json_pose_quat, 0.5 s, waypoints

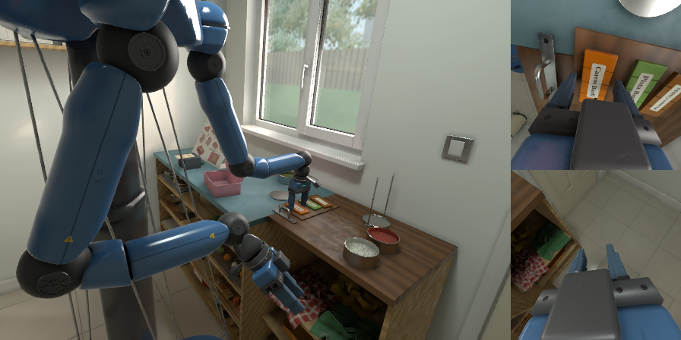R 371 -149 929, 70 -12 -71, -8 -99 9, 39. L 433 502 852, -1 0 -100, 77 64 -1, 70. Base. Camera 284 -650 1416, -4 94 -33, 100 6 5
{"right": {"position": [0.371, -0.149, 0.929], "rotation": [0.056, 0.923, -0.022, 0.380], "gripper": 0.039}, "left": {"position": [0.433, 0.502, 0.852], "rotation": [0.002, -0.425, -0.905, 0.003], "gripper": 0.070}, "base": [0.000, 0.000, 0.000]}

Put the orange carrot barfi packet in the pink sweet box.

{"right": {"position": [0.371, -0.148, 0.928]}, "left": {"position": [0.433, 0.502, 0.842], "rotation": [0.001, -0.429, -0.903, 0.002], "gripper": 0.046}}
